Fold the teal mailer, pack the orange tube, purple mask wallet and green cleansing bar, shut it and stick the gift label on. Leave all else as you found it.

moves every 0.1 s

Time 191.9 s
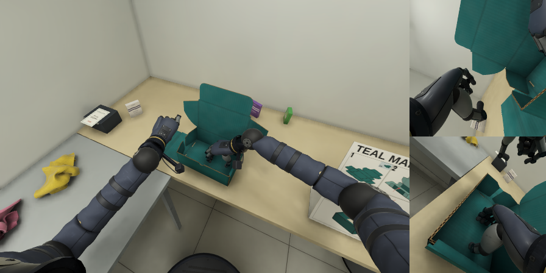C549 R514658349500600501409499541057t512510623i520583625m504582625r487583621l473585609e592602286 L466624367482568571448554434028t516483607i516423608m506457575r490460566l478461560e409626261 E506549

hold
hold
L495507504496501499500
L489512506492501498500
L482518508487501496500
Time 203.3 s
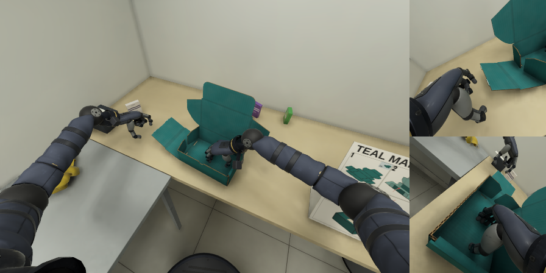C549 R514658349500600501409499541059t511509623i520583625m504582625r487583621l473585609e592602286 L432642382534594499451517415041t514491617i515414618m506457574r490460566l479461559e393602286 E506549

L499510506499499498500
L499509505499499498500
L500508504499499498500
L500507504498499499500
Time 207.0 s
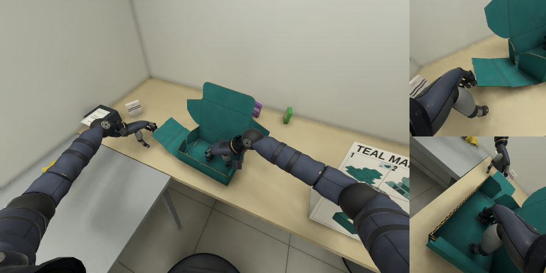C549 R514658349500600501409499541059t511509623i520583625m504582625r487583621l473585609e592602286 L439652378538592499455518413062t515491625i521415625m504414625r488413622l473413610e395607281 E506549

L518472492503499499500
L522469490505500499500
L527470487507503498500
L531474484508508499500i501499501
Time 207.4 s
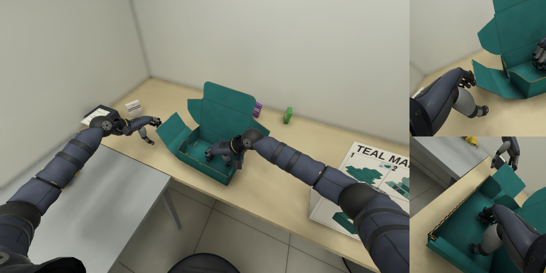C549 R514658349500600501409499541059t511509623i520583625m504582625r487583621l473585609e592602286 L449638373540591507455526415062t515491625i520415625m504414625r488413622l473413610e390606276 E506549

L533480483507513500500
L532487486506519501500
L530494490506523501500
L526499494505525502500i501501500
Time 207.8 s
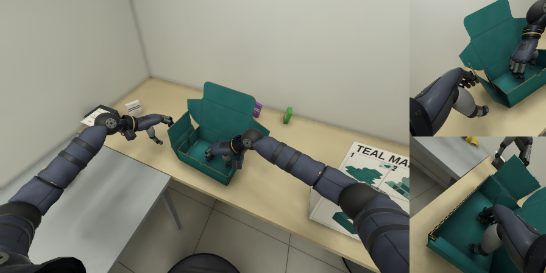C549 R514658349500600501409499541059t511509623i520583625m504582625r487583621l473585609e592602286 L462631366541591506435534432063t515491625i521414626m504414625r488413622l473413610e391606278 E506549

L524502498504525503500
L522504501504524503500
L519506502504525502500i500500499
L515508503504525502500
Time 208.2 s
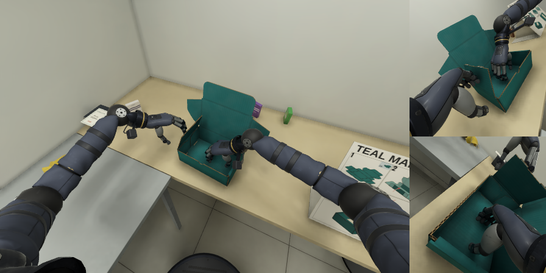C549 R514658349500600501409499541059t511509623i520583625m504582625r487583621l473585609e592602286 L471632364538593498414535463062t515491625i521415626m504414625r488413622l473413610e400606288 E506549

L512509505504525501500
L511510506504525501500
L511511506504525501500
L510512506504525501500
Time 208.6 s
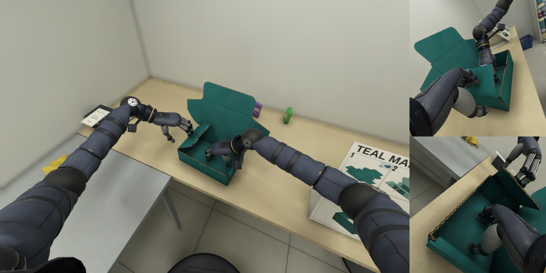C549 R514658349500600501409499541059t511509623i520583625m504582625r487583621l473585609e593602286 L476635365535593491406535499061t515491625i520416625m504414625r488413622l473413610e411603299 E506549

L510513506504526500500i501498501
L511514507504526500500
L511514507503524500500i501498501
L509512507503520500500
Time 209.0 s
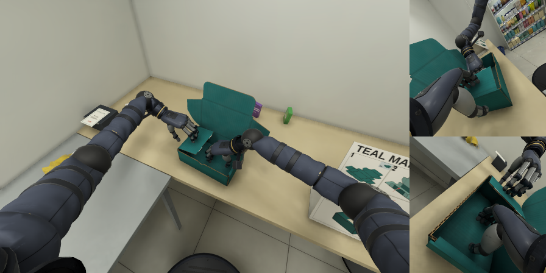C549 R514658349500600501409499541059t511509623i520583625m504582625r487583621l473585609e593602286 L480639366532593484414536536062t515491625i521414626m504415625r488413622l473413610e428595312 E506549

L507511506502516500500
L504508504501510501500i499501500
Lm500499501
hold
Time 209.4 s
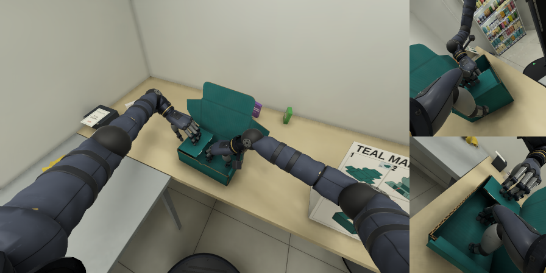C549 R514658349500600501409499541059t511509623i520583625m504582625r487583621l473585609e592602286 L481641367529594481421535550062t515491625i521414626m504414625r488413622l473413610e440586318 E506549

hold
L501504503501500502500t500497500i500503500m500504500r500504500l500501499
L503505502502500503500t500496500m500505500r500505500l500501499
L503506501502500504500t500496500m500505500r500505500l500501499
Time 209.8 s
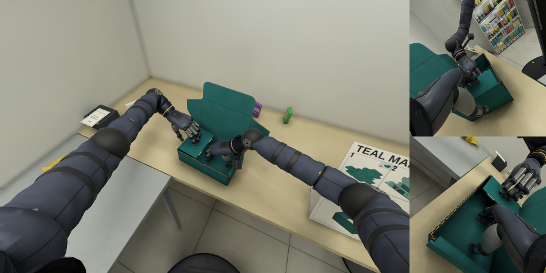C549 R514658349500600501409499541059t511509623i520583625m504582625r487583621l473585609e592602286 L482642367527595483420532551059t515490625i521416626m504416625r488416622l473416611e438588317 E506549

L503506501502500505500t500496500i500503500m500505500r500505500l499503499
L504507501503500505500t500496500i500503500m500505500
L504507501503500506500i500504500m500499500r500505500l499504498
L504511501504500508500t500496500i500505500m500498500r500504500l500500499
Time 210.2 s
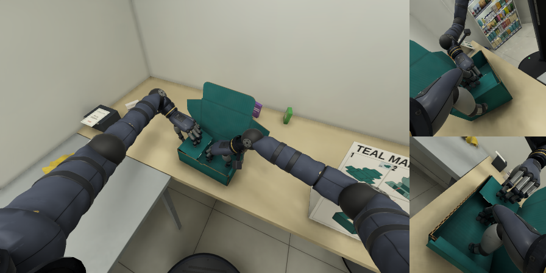C549 R514658349500600501409499541059t511509623i520583625m504582625r487583621l473585609e592602286 L483643366520597487418524552050t515485625i521420626m504420625r488422622l473420610e435591316 E506549

L503516501505500509500t500496499i500506499l500503500
L503520501506500510500t500496499i500502499m500503500r500502500l500503500
L502523501506500510500t500495500i500502500
L501524501505500509500t500495500i500502500m500505500r500503500l500503500
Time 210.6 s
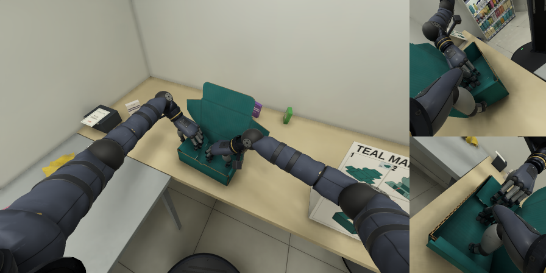C549 R514658349500600501409499541059t511509623i520583625m504582625r487583621l473585609e592602286 L484650366507600496416508554045t515481624i521423625m504420625r488425622l473423609e434594313 E506549

L501522502504500507500i500504500r500501500l500502500
L501515503t500495499i500505499m500504499r500502500l500503500
L501507502t500493499i500505500m500504500l500503500
L501502503500500500500t500492499i500505500
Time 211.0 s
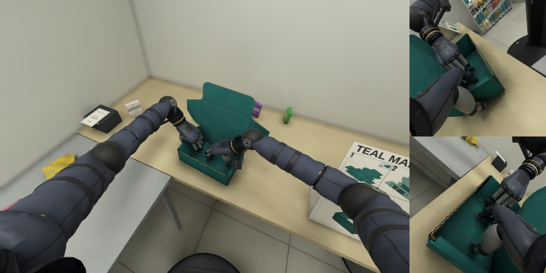C549 R514658349500600501409499541059t511509623i520583625m504582625r487583621l473585609e592602286 L483655366500600500416500554038t515478624i521426625m504425625r488427622l472426609e435596313 E506549

Lt501491499i500505500m500503500r500502500l500502500
L500501503t501488498i500506499m500503499l500502500
L499500504t501487497i500507499m500504499r500502499l500503500
L498500504t501486497i500507499r500502499l500503500
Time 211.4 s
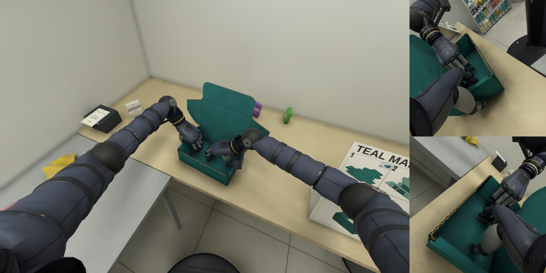C549 R514658349500600501409499541059t511509623i520583625m504582625r487583621l473585609e593602286 L483655366500600500416500554031t515475624i521429625m504428624r488429622l472429609e434596313 E506549

L499499504t501486497i500507499m500504500
L499499504t501486497i500507499m500503500l500502500
L499498504t501486496i500508498m500504500l500502500
L498498504t501485496i500510498m500505499r500501500l500503500
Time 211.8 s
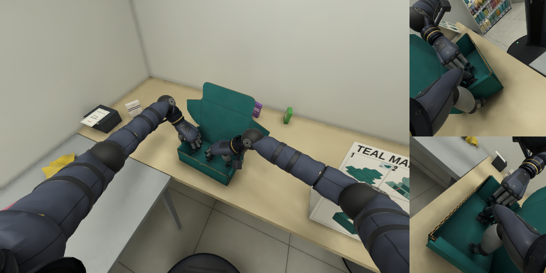C549 R514658349500600501409499541059t511509623i520583625m504582625r487583621l473585609e593602286 L482655366500600500416500554025t515471624i521432625m504431625r488430621l472431609e434595313 E506549

L498498505t501484495i500511497m500505499l500503500
Lt501484495i499512497m500506498
L498499504t501483495i499514497m500508498r500501500l500502500
Lt501483494i499515496e496496502
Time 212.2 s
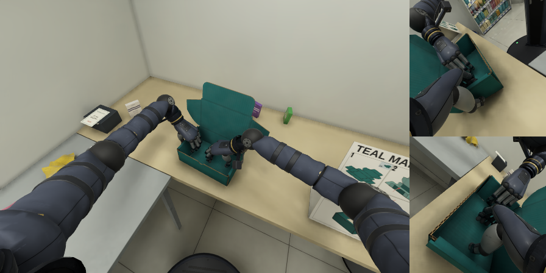C549 R514658349500600501409499541059t511509623i520583625m504582625r487583621l473585609e592602286 L481655367500600499416501554022t516468623i521432625m504431625r488431621l472435609e434595313 E506549

Lt502482494i500516496m500509498r500501500
Lt502480493i500516495m500509497r500501500l500502500
Lt502479492i499515495r500502500
Lt502478491i499515495m500508497l500502500
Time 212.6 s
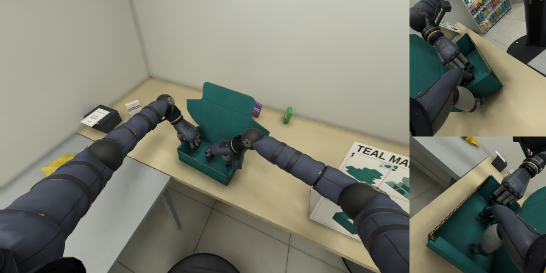C549 R514658349500600501409499541059t511509623i520583625m504582625r487583621l473585609e593602285 L481655367500600500416500554014t516465623i521437625m504436624r488432621l472437609e434594313 E506549

Lt502478491i499514495r500502500
Lt503477490i500514495r500502500l500502500
L502498502t503476490i499513495m501505498r500502500
Lt503476490i499513496m501505499r500502500l501502500
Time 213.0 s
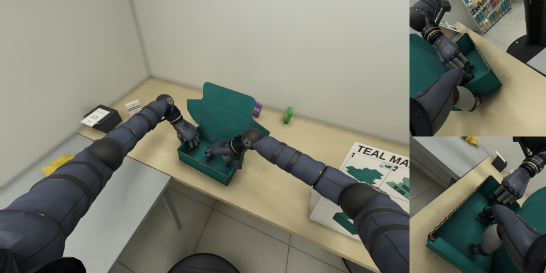C549 R514658349500600501409499541059t511508623i520582625m504582625r487583621l473585609e593602285 L480655367500600500416500554006t515462622i521442624m504440623r488434621l472438609e434594313 E506549

Lt503475489i499512496r500502500
Lt503474488i500513496m500505499r500502500l500502500
Lt504472486i500515494m500506498r500502500l500503500
L503500501t504470485i500516493m500507497r500503500
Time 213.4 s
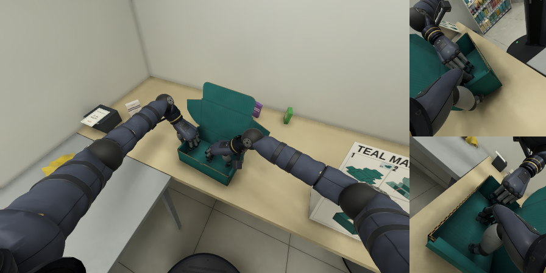C549 R514658349500600501409499541059t511508623i520582625m504581625r487583621l473585609e593602285 L480654367500600500416500554004t515462623i521443624m504442623r488437621l472441609e434594313 E506549

L503503501t504469484i499517493m500508497l500502500
L502506500t504468483r500503499
L502508500t504467482r500503499l501503499
L502509500t502479491i499510496m500504498r500501500l500501500
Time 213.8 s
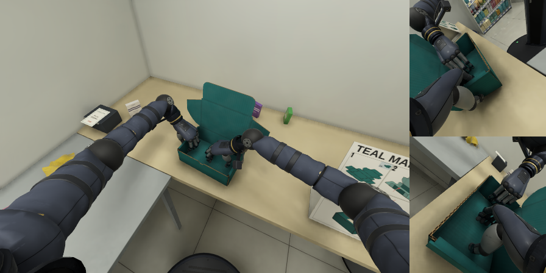C549 R514658349500600501409499541059t511509623i520583625m504582625r487583621l473585609e593602286 L481655368501600500416500554003t515462623i521444624m504443623r488441620l472443609e434594314 E506549

L501507500t501496499i500502500m500501500r500499501l501500500
L501505501t500501500i501499500m500499500r500497501l500498500
L501502501t500502500i501497500m500497500r500496500l500497500
L501501501t500503500i501496500m500496500r500495500l500495500
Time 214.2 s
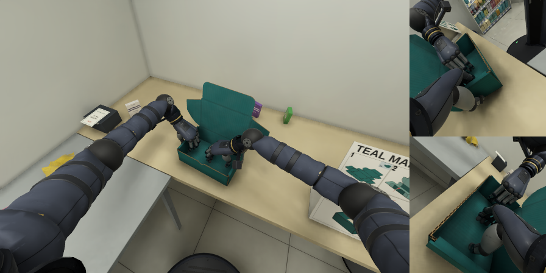C549 R514658349500600501409499541059t511509623i520583625m504582625r487583621l473585609e592602286 L481654367500600500416500554009t515466624i522441624m504441623r488438621l472441609e433594314 E506549

Lt500506500i500493500m500493500r500493500l500492500
L500498502t500507500m500495501r500496501l500492500
L500490503499500499500i499495500m500496501l500493500
L500480504t500503501i499497501m500498502
